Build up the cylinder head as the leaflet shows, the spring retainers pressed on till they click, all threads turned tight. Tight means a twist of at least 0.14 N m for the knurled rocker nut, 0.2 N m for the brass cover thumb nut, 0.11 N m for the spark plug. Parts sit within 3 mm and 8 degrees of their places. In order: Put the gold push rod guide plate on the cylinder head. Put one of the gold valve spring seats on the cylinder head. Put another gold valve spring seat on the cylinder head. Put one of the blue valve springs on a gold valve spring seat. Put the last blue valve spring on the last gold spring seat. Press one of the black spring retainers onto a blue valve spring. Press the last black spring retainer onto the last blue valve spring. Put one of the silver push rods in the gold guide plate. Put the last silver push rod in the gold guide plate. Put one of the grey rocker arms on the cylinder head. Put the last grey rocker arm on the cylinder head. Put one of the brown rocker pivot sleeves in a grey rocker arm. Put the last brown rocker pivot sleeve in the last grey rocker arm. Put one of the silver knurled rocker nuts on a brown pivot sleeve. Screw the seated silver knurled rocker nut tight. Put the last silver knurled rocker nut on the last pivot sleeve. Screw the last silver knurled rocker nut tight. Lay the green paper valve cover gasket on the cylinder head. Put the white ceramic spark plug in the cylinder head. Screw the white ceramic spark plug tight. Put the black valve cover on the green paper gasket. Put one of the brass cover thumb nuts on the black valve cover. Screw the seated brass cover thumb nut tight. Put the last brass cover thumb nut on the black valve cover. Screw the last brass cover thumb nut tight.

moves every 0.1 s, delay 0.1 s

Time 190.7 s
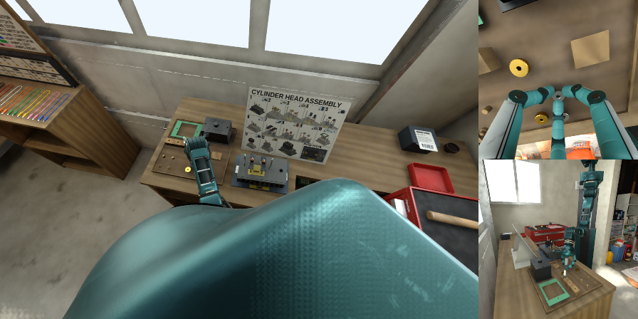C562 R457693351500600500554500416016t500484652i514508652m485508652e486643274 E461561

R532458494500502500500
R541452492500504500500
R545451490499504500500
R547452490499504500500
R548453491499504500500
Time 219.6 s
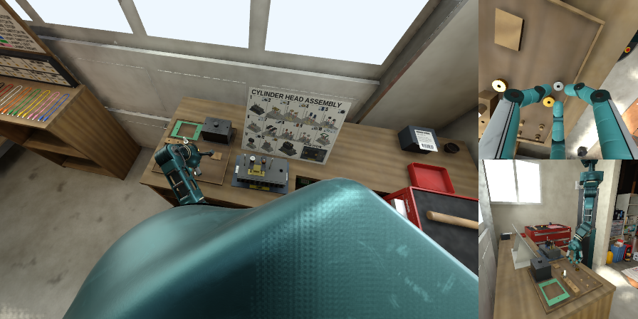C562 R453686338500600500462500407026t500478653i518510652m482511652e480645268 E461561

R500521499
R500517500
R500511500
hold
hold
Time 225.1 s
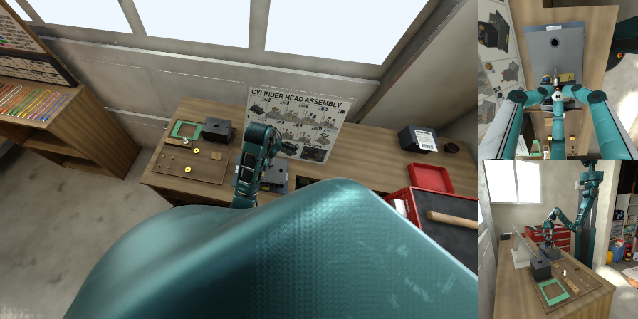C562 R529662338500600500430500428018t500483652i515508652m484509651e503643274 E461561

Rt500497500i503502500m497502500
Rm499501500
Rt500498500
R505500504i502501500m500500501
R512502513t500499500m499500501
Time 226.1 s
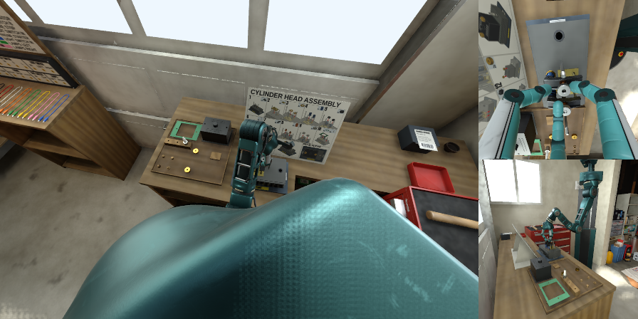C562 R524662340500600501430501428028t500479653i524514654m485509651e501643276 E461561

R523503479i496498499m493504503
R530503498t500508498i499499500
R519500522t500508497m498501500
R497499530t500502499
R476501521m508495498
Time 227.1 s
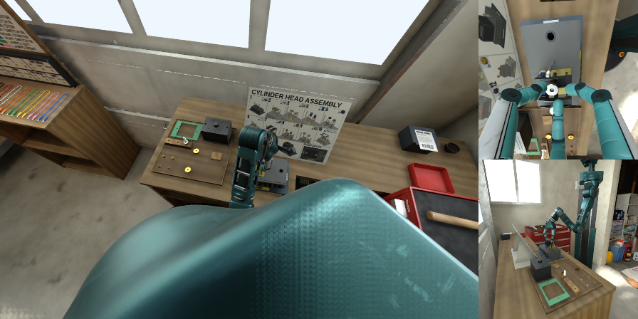C562 R527663335501600501430502428030t500470655i518511652m484509652e502645270 E461561

R518501523t500508497i501501500
R498500530t500502499i501501501m501499500
R477500521m507496498
R470500497t500499501
R478500474
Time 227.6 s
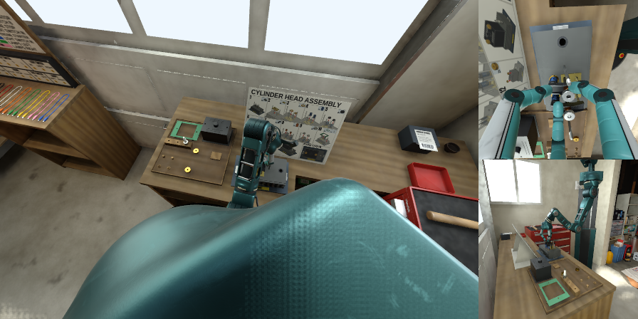C562 R527663342501600499430500428033t500480652i528516655m480511653e502642276 E461561

R500500468i490494497
R522503477t500499500m493504503
R529504498t500508497i499499499m494503502
R519501523t500508497m498501500
R498499530t500502499
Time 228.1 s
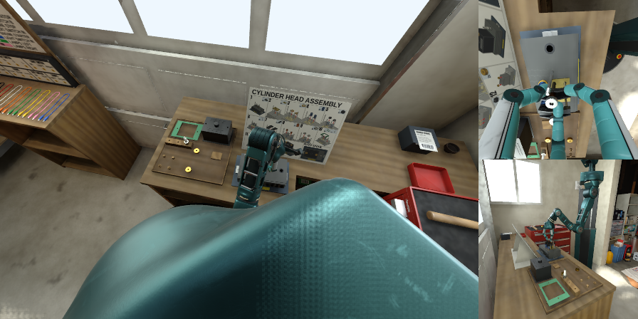C561 R532664336500600500430500428030t500478652i518510652m476514654e504645272 E461561

R476500520m508496497
R470501497t500499501m504498499
R478501474
R500500468i490494497
R522503478i495497499m493504504
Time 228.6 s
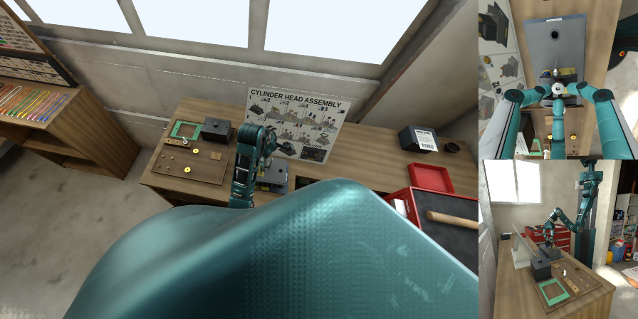C562 R524663337500600502430502429026t500475654i521512653m488507649e501644272 E461561

R529503498t500508497i499499500m494503503
R519501523t500508497m498501501
R498500530t500502499
R476500521m508496497
R470500497t500499500
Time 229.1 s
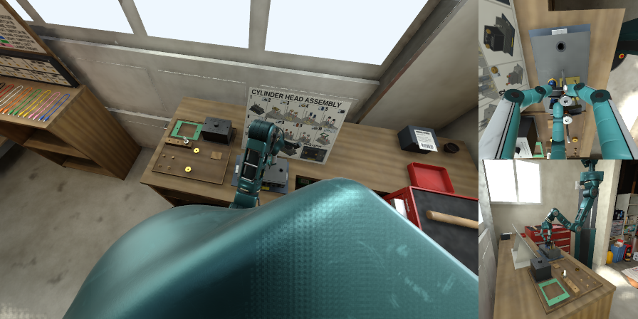C562 R530664342500600500430500428028t500480652i520511653m479512653e504643276 E461561

R478500474m501499499
R500500468t500499501i490494497
R522503477m493504503
R525504493t500508498i499499500m494503503
R505501510t500507498m498501501
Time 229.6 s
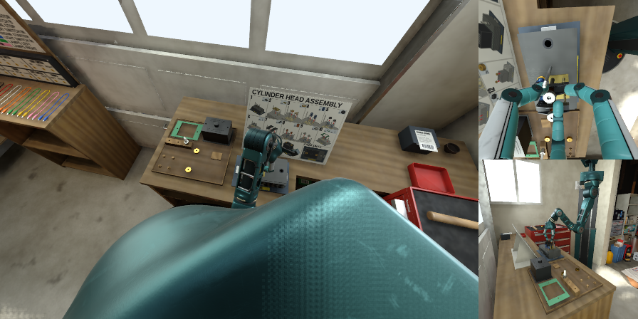C562 R531663334501600501430501429027t500476654i518510652m482510652e503645270 E461561

R491500514i501501500
R492500510t500500499
R496500503t500499500m501499500
hold
hold
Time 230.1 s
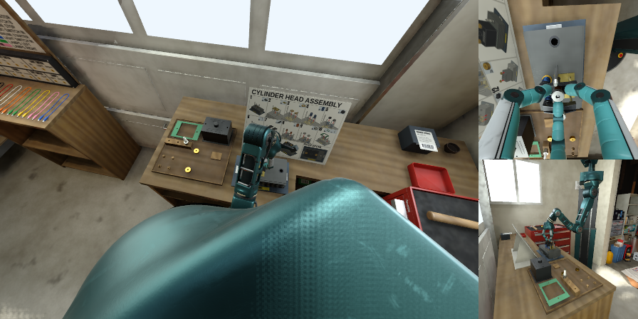C562 R528663338500600500430500428026t500479652i519511652m482510652e503644273 E461561

hold
hold
hold
R509500509
R514500516
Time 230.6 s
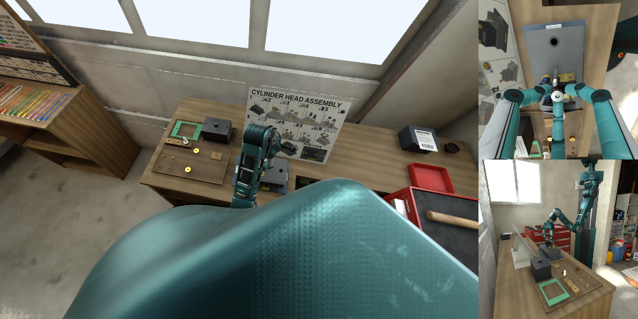C562 R528663338500600500430500428026t500478652i519511652m482511653e502644273 E461561

R496500514
R474501502
R473500483
R487500470i492495498
R510503472i492496498m495503502
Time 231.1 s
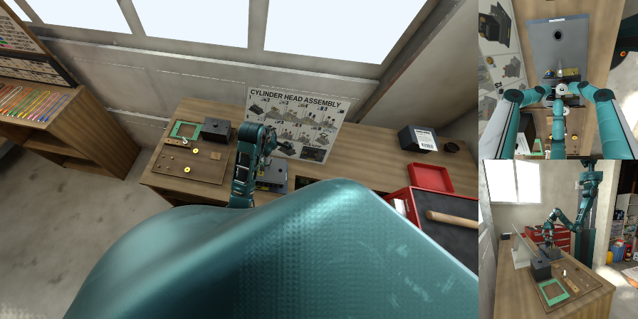C562 R524663339501600501430501429024t500478652i522513653m488507650e500644274 E461561

R528504487i498499499m492505503
R525502510t500509497m496502501
R509500529t500504499i501501500m499500500
R487499528t500501500
R470501510t500500501m507496498
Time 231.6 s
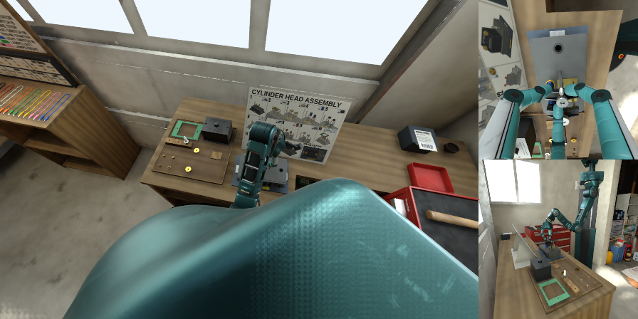C561 R532664342500600500430500428029t500479652i518511652m478513654e504643276 E461561

R473501485t500499500m503499499
R487500469t500499500i491495498
R511502470i491495498m495503502
R528503486i497498499m491505504
R525502510t500509498i499500500m496502502
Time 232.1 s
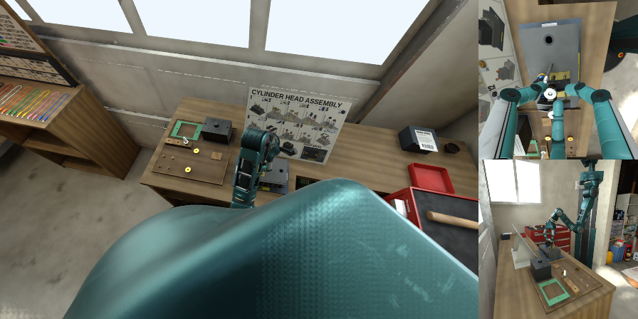C562 R527663335501600501430501429030t500470655i519511653m484509651e502645270 E461561

R509500530i501501500
R487500528m505497499
R470501510t500499500m507496497
R473500484t500499500m503498499
R487500469i491495497m501500499
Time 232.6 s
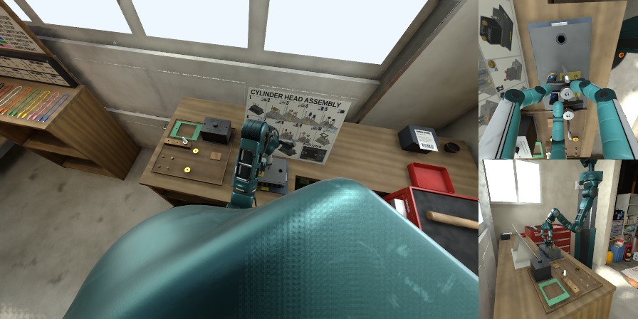C562 R525664341500600500430500428032t500479652i527516655m483510652e501643275 E461561

R510502470i491495497m495503502
R528503486i497499499m491505504
R525502511t500510497m496502502
R509500530t500504499i501501501
R487500528m505497499
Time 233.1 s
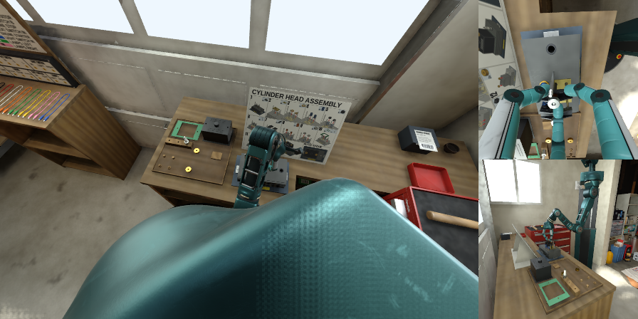C561 R532664338500600500430500428031t500479652i518510652m475515655e504644273 E461561

R470501510t500499501m507496498
R473500484t500499500m503499499
R487500469i491495497
R510502470i491495497m495503502
R528504486i497498499m491505504
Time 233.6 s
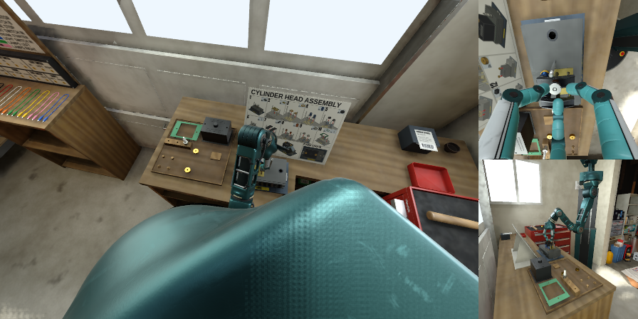C562 R525663336501600502430502428028t500471654i520511653m487507650e501644271 E461561

R525503509t500509498i499500500
R509500529i501501500m499501500
R487499528
R470501510t500499500m507496497
R473500484t500499500m502499499
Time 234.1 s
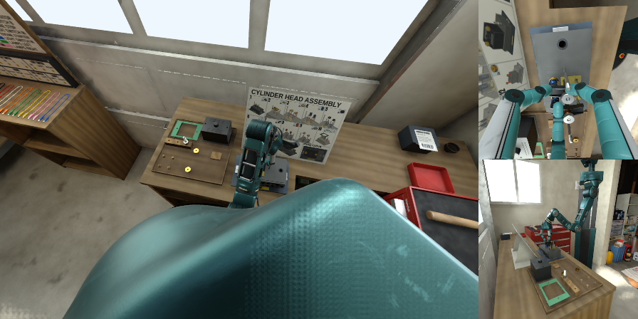C562 R529664342501600500430501429031t500479652i524514654m480512653e503643276 E461561

R485500468i491495498
R509501470i491495497
R527503486i497498499m492505504
R525502511t500510497
R511500529t500504499i501500501m499501501
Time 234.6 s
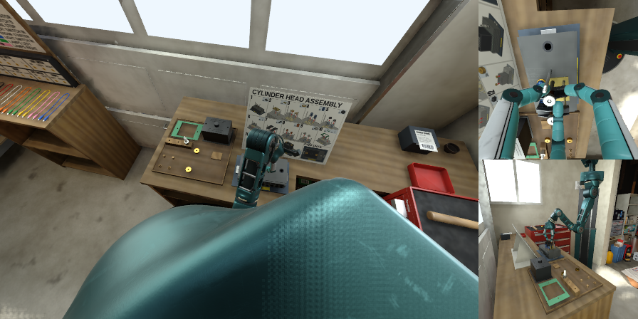C562 R531664334501600501430501429028t500475653i518510652m482511652e504645270 E461561

R496500519
R486501497500499500500t500499500m507496498
R487500489500489500500m503498499
R493499492501480500500
R498500497500484500500m498501500
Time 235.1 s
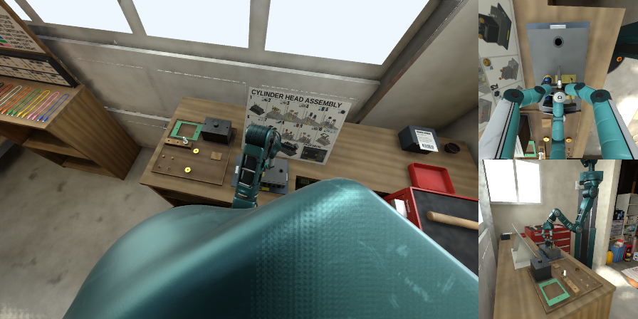C562 R529664338500600500438500422026t500478652i519511653m483510652e503644272 E461561

R501501500500493500500m497502501
hold
hold
hold
R499500500
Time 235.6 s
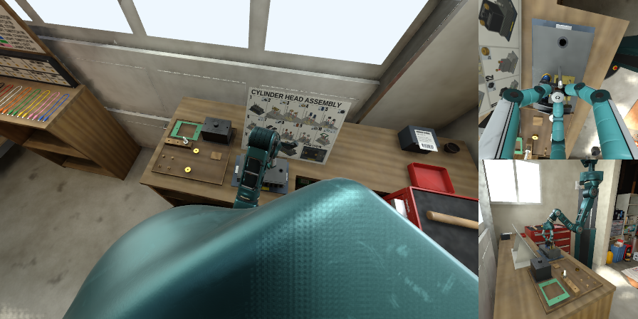C562 R528664338500600500447500415026t500478652i519511653m482510652e503644271 E461561

Rt500502501i497498500m501500501
R499500500t500504501i495497500m503498501
R498499500t500505500i495497499
Rt500506500i494497500m504497500
Rt500501499i495497499m505497499
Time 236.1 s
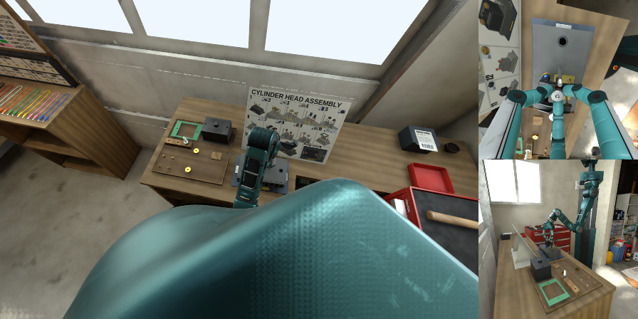C562 R528664338500600500446500416019t500481653i515509653m484509653e503644271 E461561

R500500500t500501499i499500499m505497499
R500500500500502500500m502499500
R500500501500510500500t500514494i485491491m513493492
R500500501500519500500t500523489i474485483m523487484
R500500500500524500500t500524488i472484482m525486482
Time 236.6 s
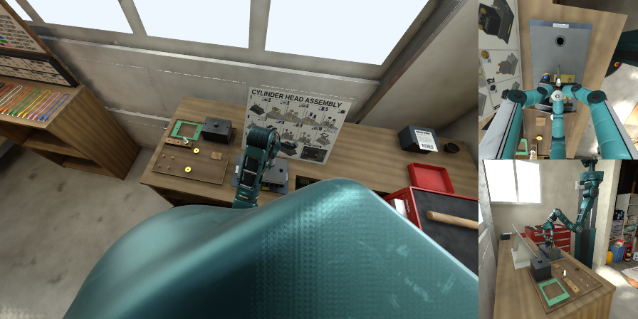C562 R528664338500600500439500421015t500483652i513508652m488507652e503644272 E461561

R500499500500525500500t500525486i470483479m527484479
R500499500500526500500t500528483i468481475m530483475
R500499500500526500500t500530481i466480471m533481472
R500499500499526500500
R500499500499524500500
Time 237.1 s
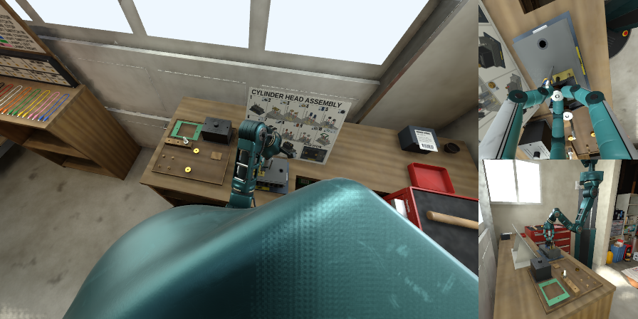C562 R528664338500600501410500456013t500483652i512507652m489507652e502643275 E461561

R500499499500515500500i466480472
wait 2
Rt500523487i473484480m526485481
Rt500508497i490494495m510494495
Rt500499500i501500500m499500500
Rt500499500
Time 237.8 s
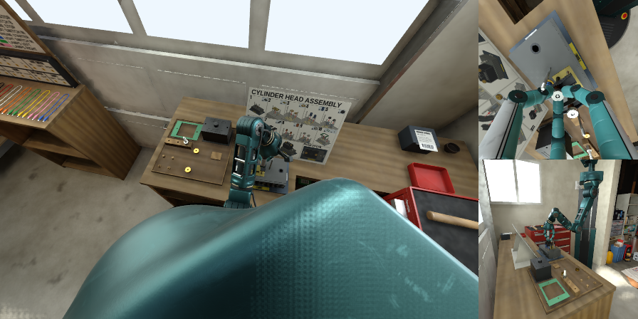C562 R528664338500600500404500473014t500483652i513508652m488507652e501642278 E461561

Rt500499499i501501499m499501499
Rt500499499i502501499m499501499
Rt500497499i505503499m496502499
Rt500496499i504503500m495503500
Rt500497500
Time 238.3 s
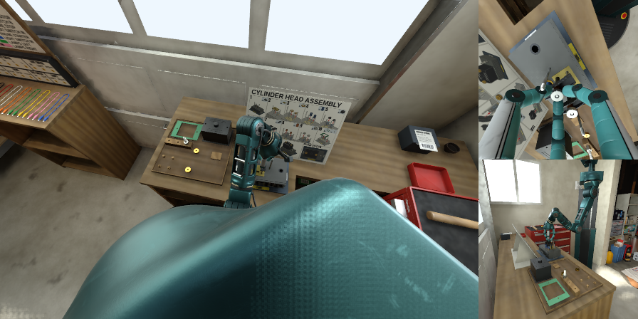C562 R528664338500600500404500473021t500479652i516509652m485509652e501642278 E461561

Rt500500501
R500500500500497500500
R500500500500480500500
R500500500499461500500t500501500
R500500500500452500500
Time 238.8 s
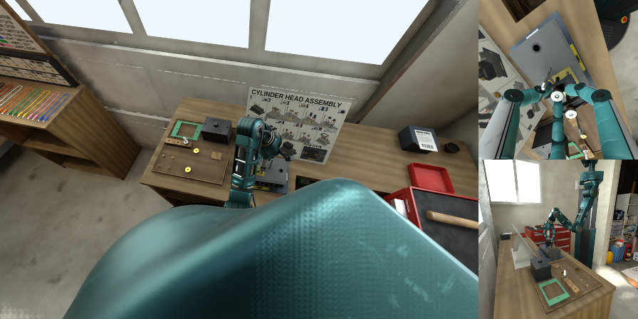C562 R528664338500600500407500462027t500478653i519511652m481511652e501642277 E461561

R500500500501453500500
R500501499501470500500
Rm499501501
R499500500500498500500
Rm498501502
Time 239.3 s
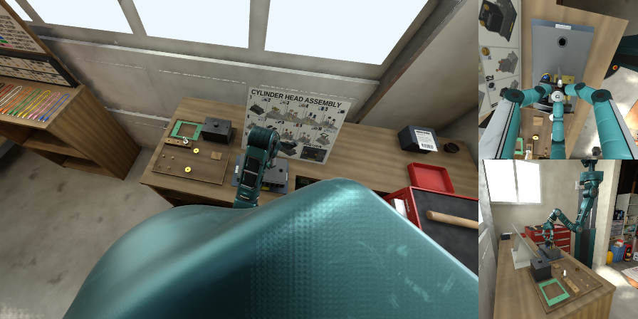C562 R528664338500600500446500416026t500478653i519511652m482510652e503644272 E461561

hold
hold
R500500500t500506500i497498501m503498501
Rm504497500
R500501500t500506499i496498500m505497499
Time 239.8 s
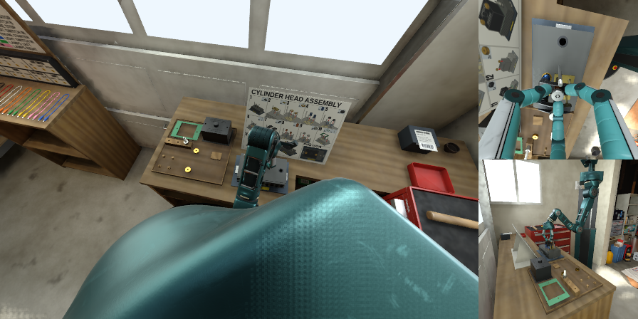C562 R528664338500600500447500415025t500479653i519511652m482510653e503644272 E461561

Rt500501499i495497499m506497499
Rt500500499i495497499m505497499
R500500499500502500500t500506497i494496497m506497497
R500500499500510500500t500518491i481489488m519489487
R500500500500518500500t500528484i470483477m530482475
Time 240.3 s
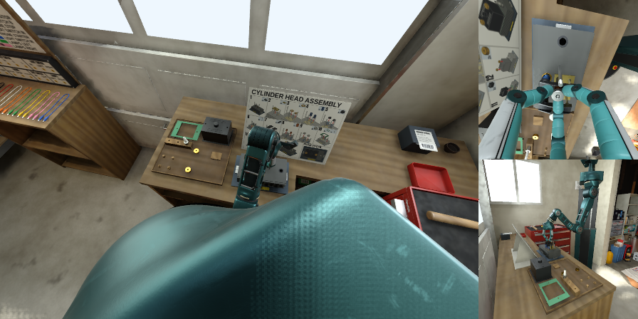C562 R528664338500600500446500416017t500482653i514508653m487508653e503644272 E461561

R500499500500518500500t500531481i467481472m533481471
R500499499500513500500t500529482i467481473m532481472
R500499499500509500500m533481472
R499499499500509500500i468481474
R499499500500509500500i469482474
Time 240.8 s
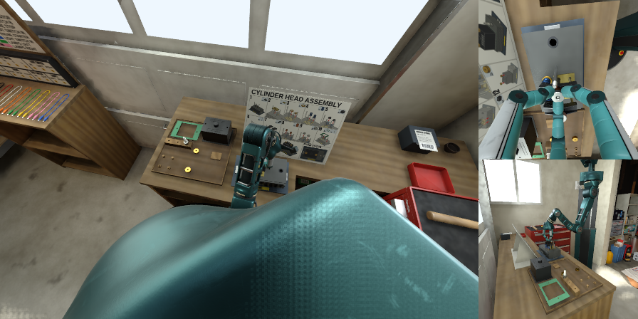C562 R528664338500600500427500432013t500485652i513507651m487507652e502644273 E461561

R499499500500510500500
R500499500500515500500
R500499500500522500500
R500499500500525500500
R501499500500524500500i470482476m531481473
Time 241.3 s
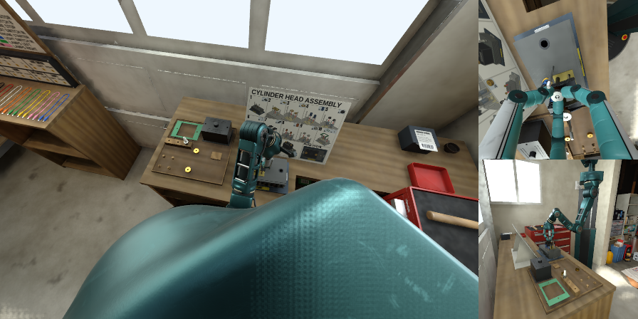C562 R528664338500600500412500452013t500483652i512507651m489507651e502643276 E461561

R501499500499516500500
Ri470482476m530481474
Ri470482476m530481474
Ri470482476m530481474
R502499499i471482476m530481474
Ri471482476m530480474
Rt500523487i477485483m524484481
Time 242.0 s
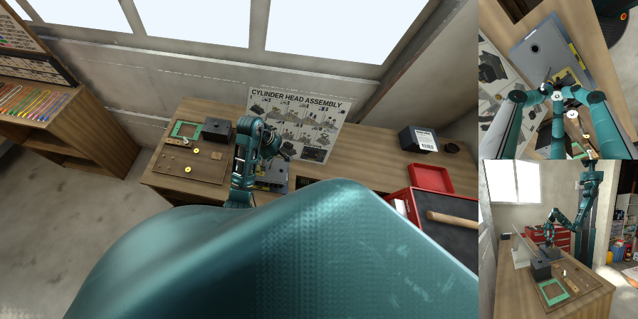C562 R528664338500600500404500472012t500483652i512507651m489506651e502642278 E461561

Rt500508496i491495495m509494495
Rt500499500i501500500m499500500
Rt500499500
Rt500499500i502501500m499501500
Rt500498500i502501500m499500499
Rt500497500i503502500m499501499
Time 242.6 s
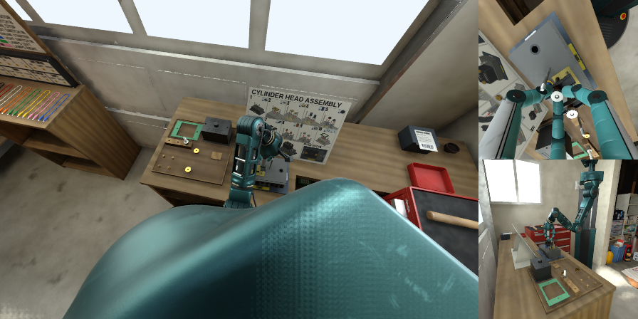C562 R528664338500600500404500473018t500481653i514508651m486508652e502642279 E461561

Ri502501500
Rt500499500m500500499
hold
R500498500
R499490500t500501500
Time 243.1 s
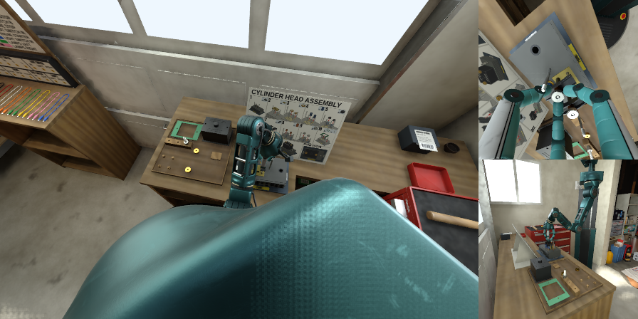C562 R529664338500600500404500473023t500478653i516509651m484509652e501642279 E461561

R499482500
R500479500
R500481499500500500500i501501501m498501501
R500488500t500499500i502501501m497502501
hold
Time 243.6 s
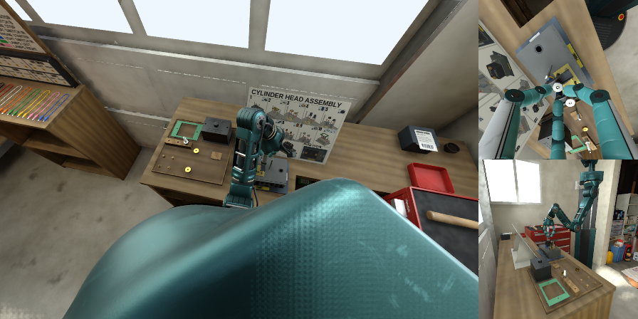C562 R528656338500600500404500473022t500479653i516509651m484509651e502640283 E461561

hold
Ri501501500
R499500501500499500500t500498500i503502500m497502500
R494498504500493500500t500492500i508504500m493504500
R486496509500485500500t500487500i512507500m488507500
R473493517500480500500t500483500i515509500m485509500
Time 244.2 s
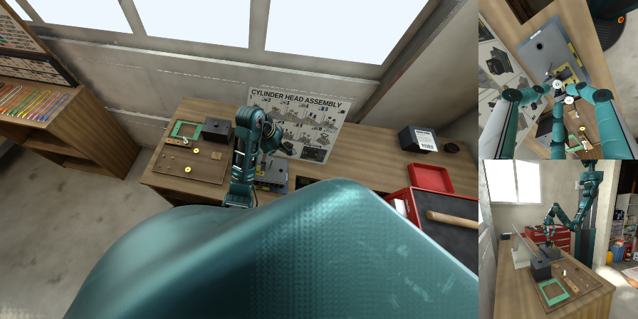C562 R527654339500600500406500467035t500474653i522513652m478513652e502639284 E461561

R463490523500477500500t500482499i516509500m484509500
R457489527500477500500t500482500i517510500m483510500
R455488529500478500500t500482500i517510500m483510500
R454487529500480500500t500482500i517510500m483510500
R454486529501481501500t500482500i517510500m483510500
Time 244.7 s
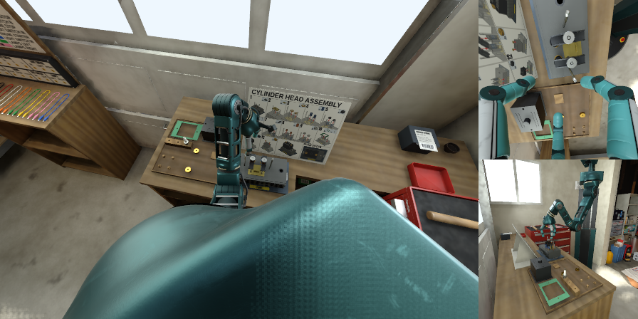C562 R507649352501600499426500433090t500446653i546526653m454526653e495636290 E461561

R454485529501481501500t500483500i515509500m484509500
R454484529500482501500
R454483530500483501500
R454482530501484500500
R454481529501484500500
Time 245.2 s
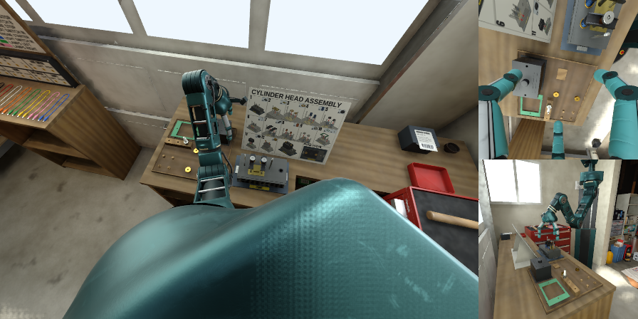C562 R482641368500600499452500412130t500427653i563536653m436537653e485626302 E461561

R453481529501484501500
R454482529501484501500
R454482530501484501500
R454483530501484500500
R454483530501483500500
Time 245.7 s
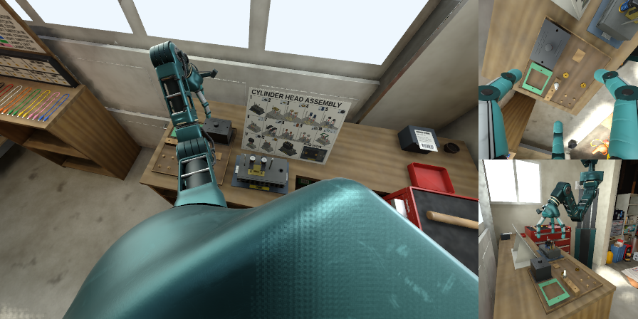C562 R458631383500600499480500402130t500427653i563536653m436537653e473610312 E461561

R456484529501483501500
R458485527501484501500
R468489520501486501500
R479492514501490501500
R490496508501495501500
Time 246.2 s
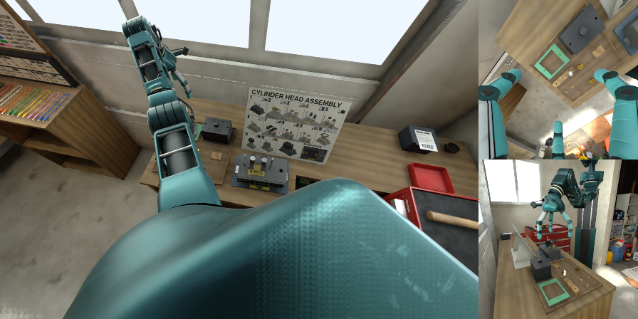C562 R437624396501600499508499400130t500427653i563536653m436537653e463586320 E461561

hold
hold
R501501500500500500500
hold
hold
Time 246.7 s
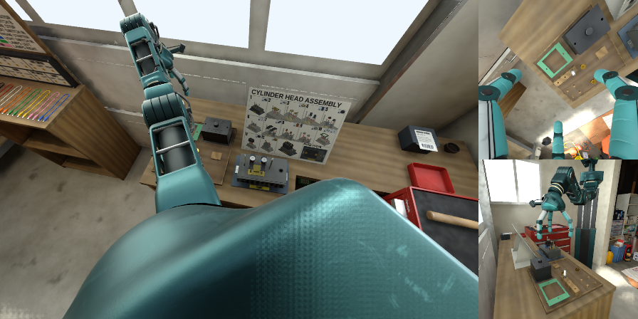C562 R435624398500600500511500401130t500427653i563536653m436537653e462581321 E461561

hold
R500501500
R500505500e500505500
R500510500e500511500
R500516500e500517500
R500520500e500521500
